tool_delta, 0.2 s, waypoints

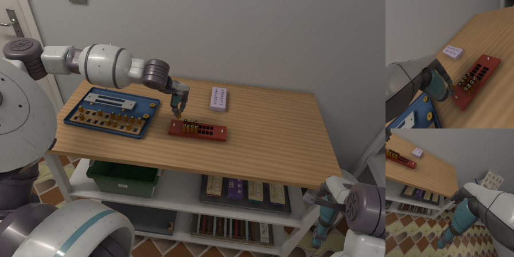R 355 594 328, 0 100 0, 43 0 90, 119, tips 21 -13 152, 30 130 154, 6 130 155. L -15 721 859, 1 100 -2, -50 -1 -87, 0, tips 22 -44 153, 25 -75 155, 9 -55 78. Base. Camera 831, 4 69 72, 100 -6 0

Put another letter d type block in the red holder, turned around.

R500500500500500500500t500500500 L544476503501499466499t503485495i501515495m500500500 B500500500
